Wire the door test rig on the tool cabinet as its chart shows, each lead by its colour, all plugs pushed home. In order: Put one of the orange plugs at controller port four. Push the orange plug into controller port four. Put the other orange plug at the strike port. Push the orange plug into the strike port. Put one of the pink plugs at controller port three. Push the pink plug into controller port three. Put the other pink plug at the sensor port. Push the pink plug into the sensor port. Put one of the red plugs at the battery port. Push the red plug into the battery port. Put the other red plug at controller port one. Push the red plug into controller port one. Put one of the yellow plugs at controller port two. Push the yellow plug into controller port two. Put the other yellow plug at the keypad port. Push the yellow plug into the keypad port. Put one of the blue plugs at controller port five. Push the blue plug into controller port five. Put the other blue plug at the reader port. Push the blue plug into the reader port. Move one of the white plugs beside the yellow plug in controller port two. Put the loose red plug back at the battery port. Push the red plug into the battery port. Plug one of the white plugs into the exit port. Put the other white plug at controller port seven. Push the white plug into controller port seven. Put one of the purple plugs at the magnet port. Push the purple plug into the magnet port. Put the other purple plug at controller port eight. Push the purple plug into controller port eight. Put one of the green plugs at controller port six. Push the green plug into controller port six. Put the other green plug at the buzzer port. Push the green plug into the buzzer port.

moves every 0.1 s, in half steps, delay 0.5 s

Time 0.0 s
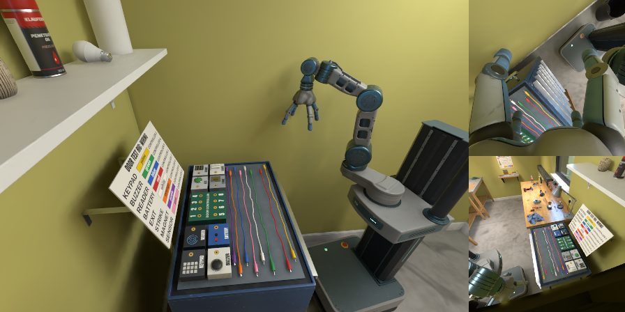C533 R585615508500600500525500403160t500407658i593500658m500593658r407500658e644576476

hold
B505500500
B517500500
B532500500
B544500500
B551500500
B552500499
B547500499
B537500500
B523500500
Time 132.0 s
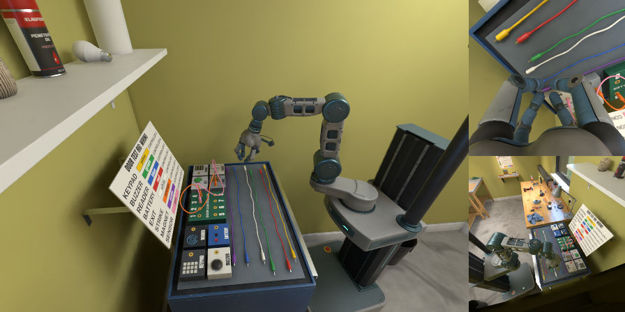C533 R514650472477597506412482456021t500480657i520500657m500520657r480500657e598576450

R502504499
hold
hold
hold
R509510502t500498500i502500500m500502500r498500500
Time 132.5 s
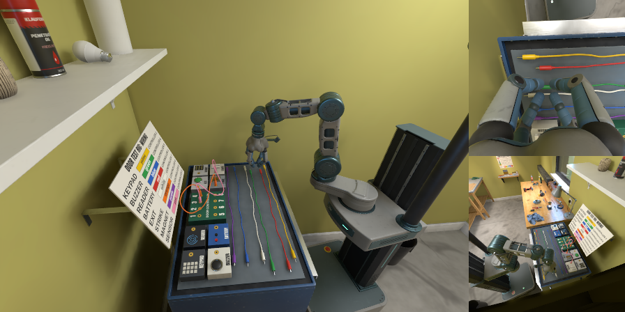C533 R526660474499600500434499425021t500480657i520500657m500520657r480500657e594577455

R519522503501500498500
R530532504501498498500i502500500m500502500
R533536505
R524532504500498500500
R511526503
R504520499
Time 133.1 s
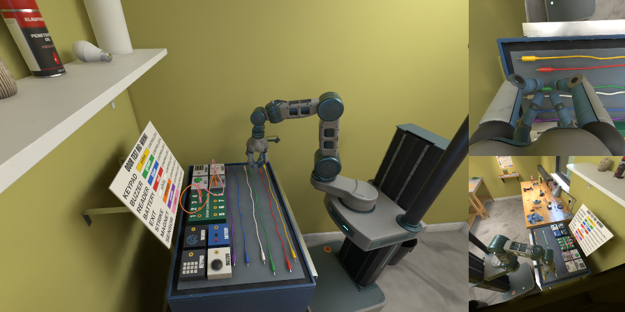C533 R527661474499600500434500425021t500480657i520500657m500520657r480500657e594577455

R502514499
hold
hold
hold
hold
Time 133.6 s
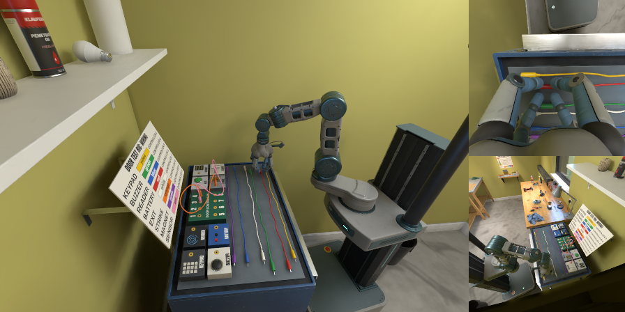C533 R533669475500600500435501424025t500478657i522500657m500522657r478500657e597577455

Rt500505500i495500500m500495500r505500500
R498500499
Rt500505500m500495500
Rt500505500i495500500m500495500r505500500
Rt500503500i495500500m500495500r505500500
Rt500505497i492500496m500492496r508500496
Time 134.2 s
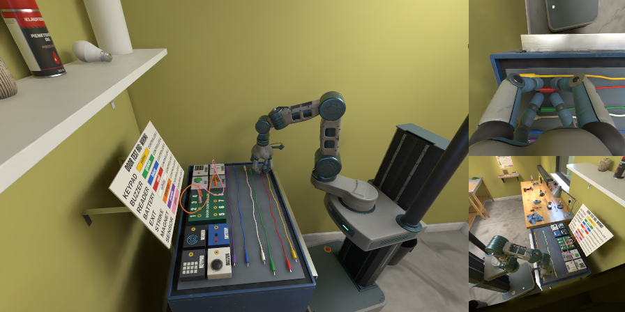C533 R533671475501600501435501424025t500478657i522500657m500522657r478500657e596577456

Rt500516490i477500485m500476485r524500485
Rt500525483i464500472m500463471r537500471
Rt500523484i466500473m500466473
Ri465500472m500465472r535500472
R500500500t500524483i464500471m500464471r535500471
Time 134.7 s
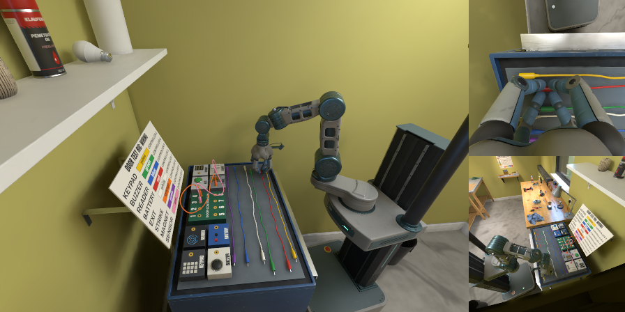C533 R533671475501600501435501424014t500484658i517500658m500517658r483500658e596577455

R500498500i464500470m500464470r536500470
R500496500t500525483
R500494500
hold
hold
hold
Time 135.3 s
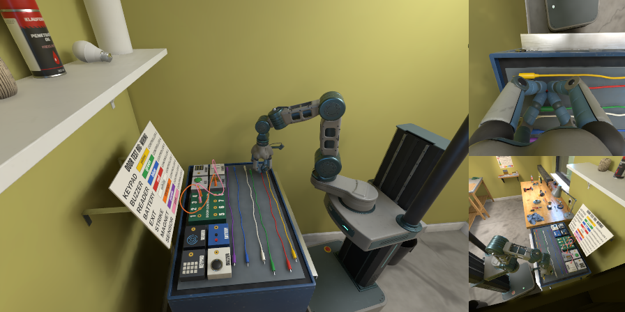C533 R533671475501600500435501424006t500487656i513500656m500512656r488500656e596577455

R500494500
R500484500501502502500
R498466492503506510500
R495450481503512518500
R486438456503526524500
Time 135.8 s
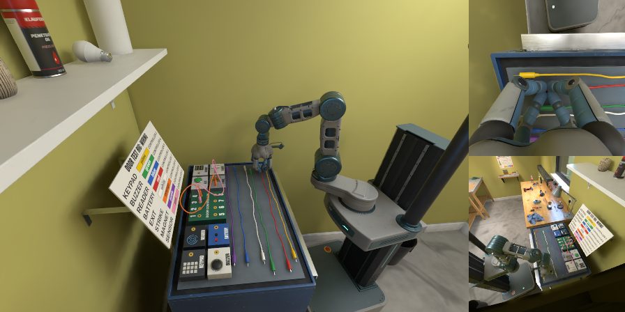C533 R533670475501600501435501424006t500487656i513500656m500512656r488500656e596577455

R475436434500542529500e563502466
R467444414494552531500
R463452404488556530500
R459464397482556526500
R454474395477554523500
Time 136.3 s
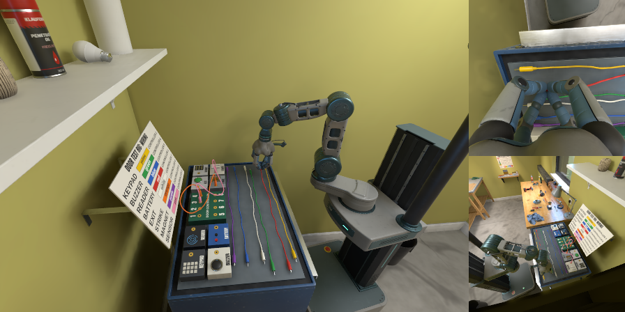C533 R532662472491600502430496429006t500487656i513500656m500512656r488500656e602576453

R454482395474552520500
R456486394472550518500
R455488392469548517500
R455488392469546517500
R453488393469546517500
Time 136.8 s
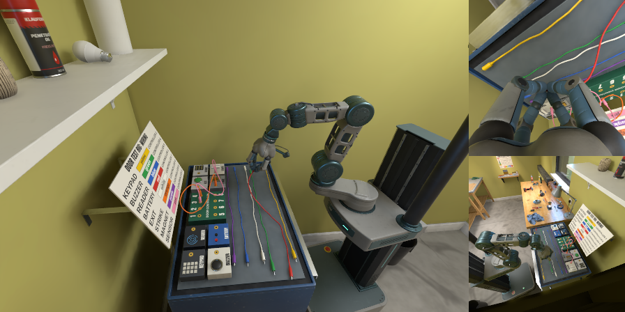C533 R522649448468595504409470471006t500487656i513500656m500512656r488500656e615577443

R453488393467546515500
R450492396466542518500
R445496401469536523500
R434508415476528532500
R423520426482518540500
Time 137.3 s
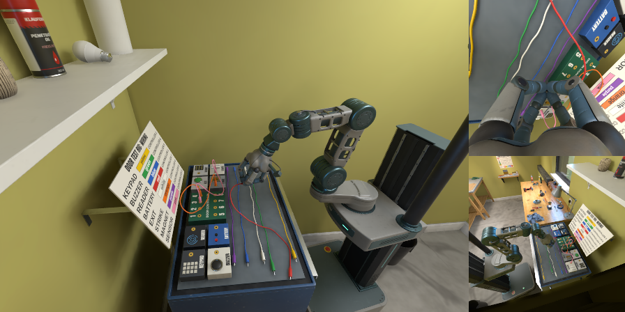C533 R510645419454589498413455522006t500487656i513500656m500512656r488500656e611577435

R416532436486512546500
R418538446490508546500
R439542459495504541500
R465544472496502530500
R492540488499500517500
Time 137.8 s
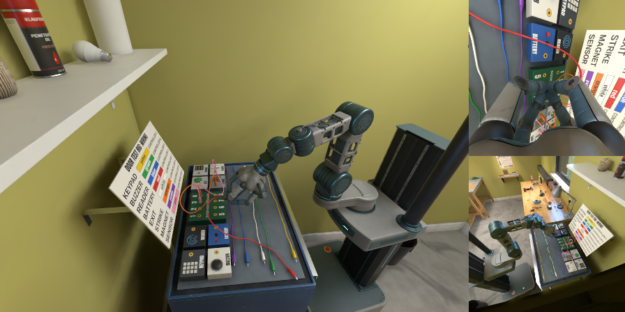C533 R495645393435576493436451560006t500487656i513500656m500512656r488500656e603576424

R510536497500500508500
R513526503
R509516504
hold
hold
